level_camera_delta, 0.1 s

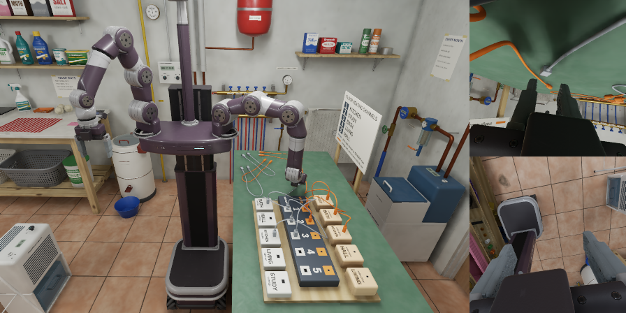R -552 505 928, 0 100 0, -100 0 0, 94. L 343 770 1142, 33 66 68, -90 0 43, 30. Base. Camera 823, 1 48 88, 100 -1 0

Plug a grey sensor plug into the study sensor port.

R500500500 L504504509500501500500 B500500500
